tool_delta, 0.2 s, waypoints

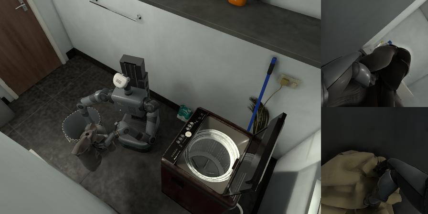R -824 2104 996, 29 95 15, -92 32 -23, 83, tips 17 -3 123, 28 96 125, 6 96 125, -17 96 121. L -483 1313 607, -100 1 3, 3 0 100, 2, tips 19 -44 119, 25 -64 125, 6 -62 125, -14 -59 122. Base. Camera 2237, -1 83 56, 100 1 0

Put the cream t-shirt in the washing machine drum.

R507506541500497506499t500501500i500499500m500500500r500499500 L501500500500500500498t504472484i498527488m500515493r500503499 B500500500
